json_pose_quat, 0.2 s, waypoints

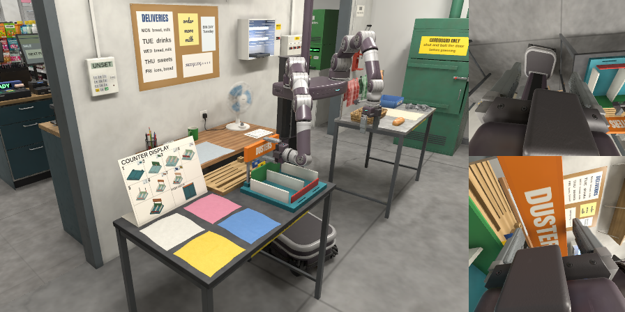R 185 -490 205, -96 -26 2, 2 1 100, 94. L 458 -25 293, 0 0 -100, 0 -100 0, 94. Base. Camera 1468 -1557 832, -77 52 -37, 56 83 -1
{"right": {"position": [0.185, -0.490, 0.205], "rotation": [0.567, 0.556, -0.426, -0.434], "gripper": 0.094}, "left": {"position": [0.458, -0.025, 0.293], "rotation": [0.001, -1.000, 0.000, 0.001], "gripper": 0.094}, "base": [0.000, 0.000, 0.000]}

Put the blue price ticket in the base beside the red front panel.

{"right": {"position": [0.205, -0.484, 0.205], "rotation": [0.568, 0.556, -0.424, -0.436]}}
